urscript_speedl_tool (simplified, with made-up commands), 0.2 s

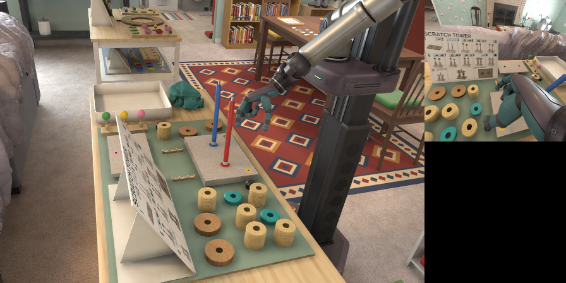R 163 515 980, -8 89 -46, -98 1 20, 46, tips 15 5 124, 15 88 125, 6 44 74, -10 40 66, -21 39 59. Base. Camera 773, 4 51 86, 100 -8 0

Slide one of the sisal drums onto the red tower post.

speedl(in_tool([0.038, -0.104, 0.197, 0.14, 0.00, -0.31]), a=5)
rq_move(134)
set_thumb([0.000, 0.000, 0.000])
set_index([0.000, 0.000, 0.000])
set_middle([0.000, 0.000, 0.000])
set_ring([0.000, 0.000, 0.000])
set_little([0.000, 0.000, 0.000])
set_base([0.000, 0.000, 0.00])
